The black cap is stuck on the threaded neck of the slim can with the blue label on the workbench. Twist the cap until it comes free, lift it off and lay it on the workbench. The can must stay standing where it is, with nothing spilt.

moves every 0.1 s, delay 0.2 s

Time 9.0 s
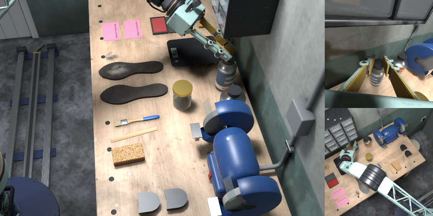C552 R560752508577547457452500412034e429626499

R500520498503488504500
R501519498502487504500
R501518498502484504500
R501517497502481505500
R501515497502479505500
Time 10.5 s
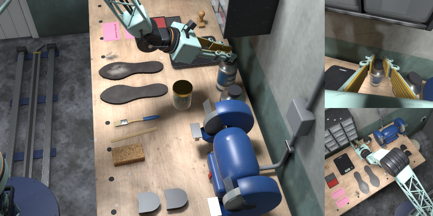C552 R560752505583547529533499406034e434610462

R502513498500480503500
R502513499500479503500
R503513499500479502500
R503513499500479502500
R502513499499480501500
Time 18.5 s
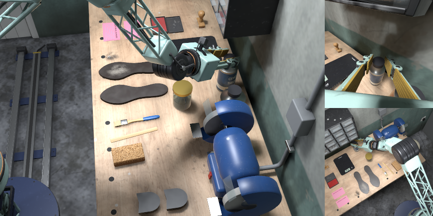C552 R562756503558548566575501433047e445618441

R502512500499480500500
R502512500499481500500
R502512500499482499500
R502512500499486499500
R501510500500490499500
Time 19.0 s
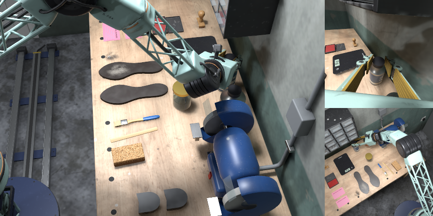C552 R563756502532549581593501463047e453628431

R501504501
R501499501501499499513
hold
hold
hold
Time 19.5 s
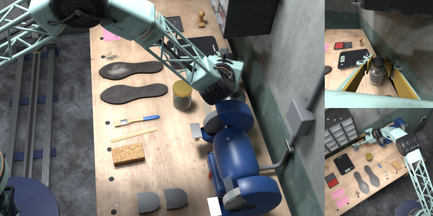C552 R563756503527547584595500469057e456633429

R500499500500501500500
R500499500500505500500
R499499500500511500500
R498500501500516500500
R498501501499519500500
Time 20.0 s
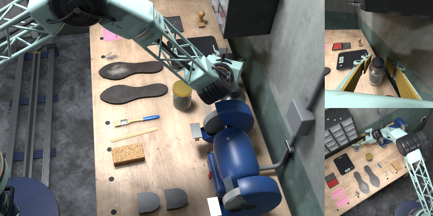C552 R563755503533547582593500463060e454630430

R498501501499520500500
R498500501499521500500
R499500501499521500500
R498501502498521500500
R499501501498521500500
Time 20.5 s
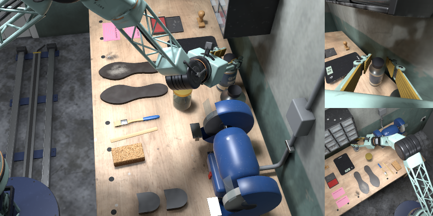C552 R562755503559546567575501433060e446619439

R499500501499520500500
R499501501499520501500
R499500502499520500500
R499500503498520500500
R500501502498520500500
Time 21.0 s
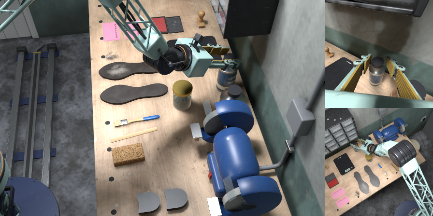C552 R561755504577546544549501413060e439613453

R500500502499520500500
R500500501499521500500
R500500502499521500500
R499500503498521500500
R499500502498521500500
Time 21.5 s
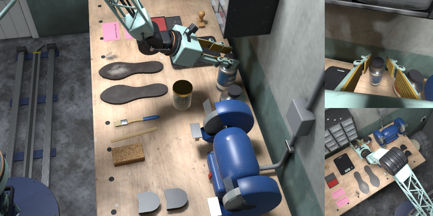C552 R561755504587547514515501401060e434613469

R500501502499521499500
R500500502499522499500
R500500503498522500500
R500500503498522500500
R500500503499523500500
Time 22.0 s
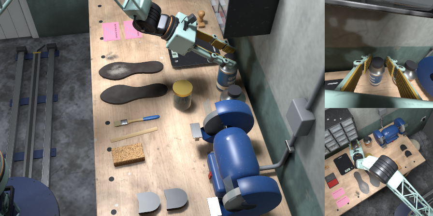C552 R561755505587547486484501401060e430617485

R501500503499523499500
R501500503499522499500
R501501502499521499500
R500500501499518500500
R500499502498513500500
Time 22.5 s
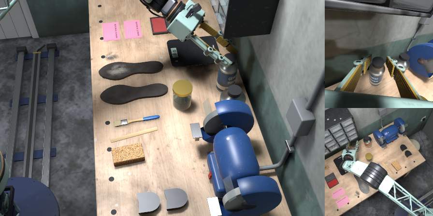C552 R562755506575548455449501414060e431628499

R500500501499507499500
hold
hold
hold
hold
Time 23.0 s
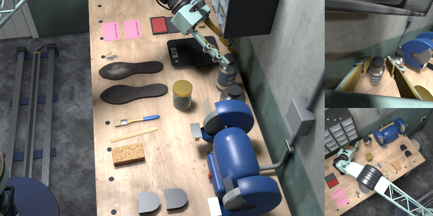C552 R561755506569547446438500421060e432634503

hold
R501500501
R501500501500500500476
hold
hold
hold
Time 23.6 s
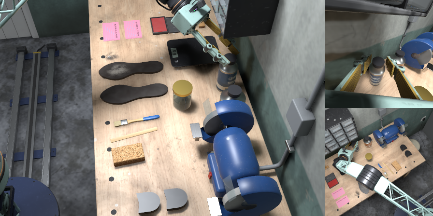C552 R562755507570547446439500421048e433634504

R500501500
R500507500501500501500
R500512500501499502500
R500513500501495502500
R500513499501491502500
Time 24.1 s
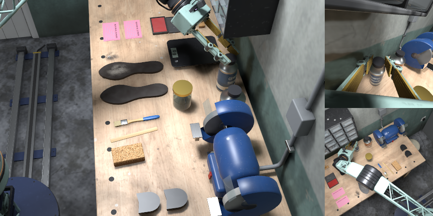C552 R562755507570547446438500421047e433634504

R500513498502486502500
R500513498501483503500
R500513498501481503500
R501513498501481504500
R501513498501480504500
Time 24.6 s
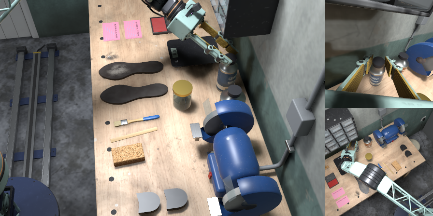C552 R561755506582546465460500408047e430625496

R501513498501480504500
R501513498501480504500
R501512498500480504500
R501513498500480504500
R501512498500480503500
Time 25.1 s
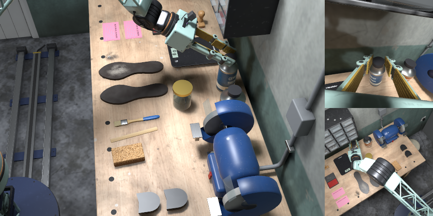C552 R561755505588546491490500401047e431616482

R501512498500480503500
R501512499499480503500
R502512499499480503500
R501512498499480503500
R501512498499480502500
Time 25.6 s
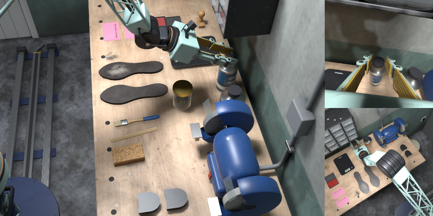C552 R561755505586547520523500403047e435613466

R501512499499480502500
R502512499499479502500
R502512499499479501500
R501512499500479501500
R501512499500480501500
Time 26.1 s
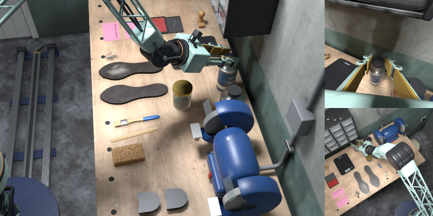C552 R562755504574548547553500415047e440614450

R502512500499479501500
R502512500499480500500
R502512500499480500500
R502512500500480500500
R502512501500482500500
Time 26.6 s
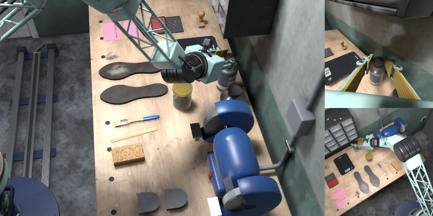C552 R562755503553549569579500439047e448621436

R501512501500485500500
R501512501499490500500
hold
hold
hold
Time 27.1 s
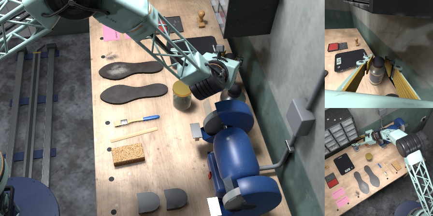C552 R563755503533548581592500462047e454629430

R500506502500500500500
R500500501501500499500
R500497501
R500494501
R500492501
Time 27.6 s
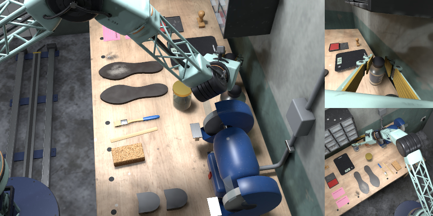C552 R563755503534547581592500462047e454629430

R500492501
R500494500
hold
hold
hold
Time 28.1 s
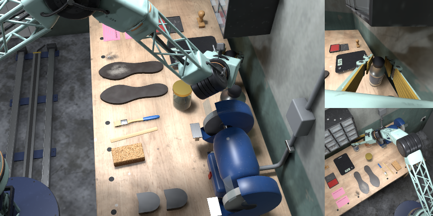C552 R563752503534547581592500462047e452627430

R493492502501503500500
R484484505501507500500
R470480511499512500500
R463483516498515501500
R461493518499515501500
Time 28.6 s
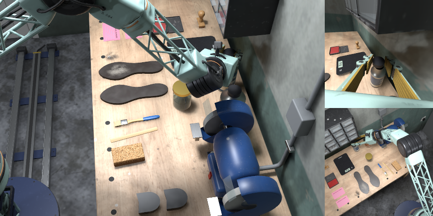C552 R558748504540545580590500456047e446618433

R462503518499515501500
R465513517499514501500
R466519516499514501500
R468525513499515501500
R470531510499515501500
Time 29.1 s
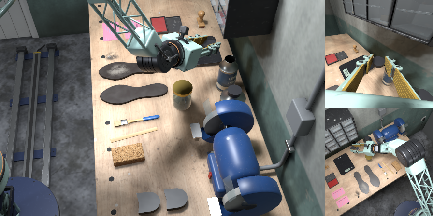C552 R537748513561546564572500431047e432604448

R470534507499516500500
R471540503499517500500
R473544499499519500500
R477545494499520500500
R481546492499520500500
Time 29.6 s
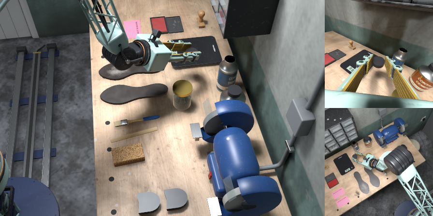C552 R523764515575547547553500415047e433611468

R486547492499519500500
R490546493499518500500
R494536495499515499500
R497525498498511499500
R499516500499506500500
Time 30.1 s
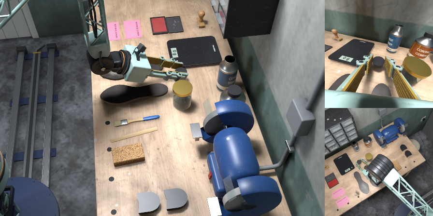C552 R515787511585547523526501403047e438631490

R501511501499503501500
R501506501
hold
hold
R500500500501500500518
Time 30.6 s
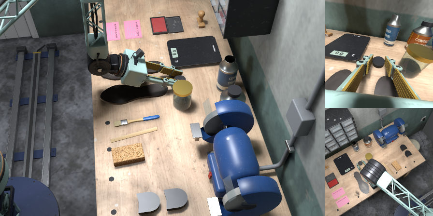C552 R515793511587547516518499402047e438635495

hold
R500500500500500500500
hold
R500499500
R498491499
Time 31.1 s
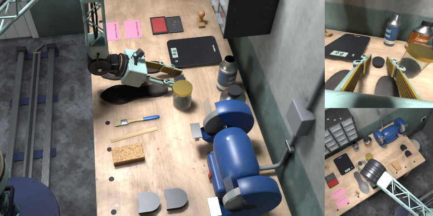C552 R515793511587547516518500402065e438635495

R494482499
R485475498
R476474497
R468477495
R465482495
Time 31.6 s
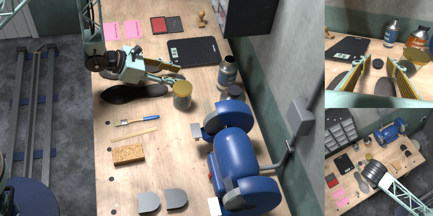C552 R511785510587547516518500402066e433626494

R469489495
R476494496
R487498498
hold
hold
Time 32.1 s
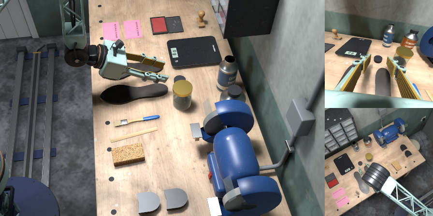C552 R496778507587547516519500402066e426620496

hold
hold
hold
hold
hold
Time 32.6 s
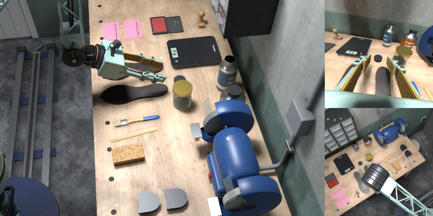C552 R495778507587547516518500402066e426620496

hold
hold
hold
hold
hold
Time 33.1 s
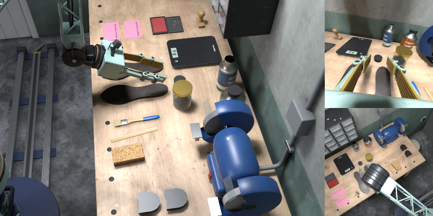C552 R495778507587547516518500402066e426620496

done
